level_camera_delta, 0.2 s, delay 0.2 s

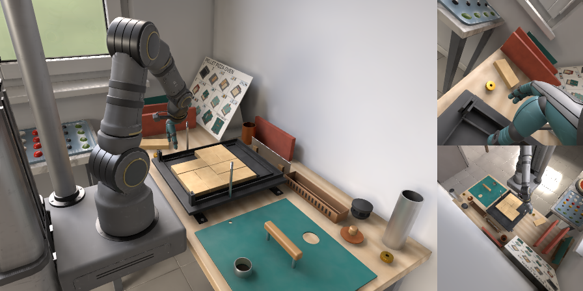R -145 507 942, 6 99 -14, -34 15 93, 70, tips 13 -2 104, 18 81 106, 3 81 105. Base. Camera 601, 2 48 88, 100 -4 0

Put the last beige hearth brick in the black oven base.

R430507600512519504500t500500500i500500500m500500500 B500500500
